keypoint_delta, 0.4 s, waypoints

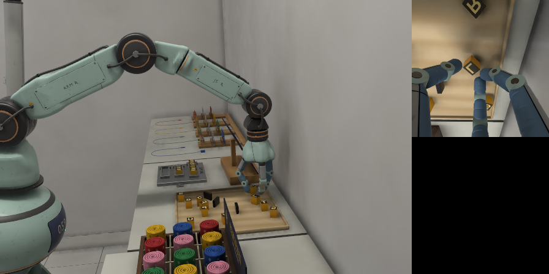R 127 475 1177, 1 100 0, 92 -1 -39, 20, tips 0 -37 147, 7 4 147, -8 4 147. Base. Camera 1326, -2 25 97, 100 6 0

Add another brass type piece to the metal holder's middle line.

R501501496507500507489500494t500500500i499499500m501500500 B500500500
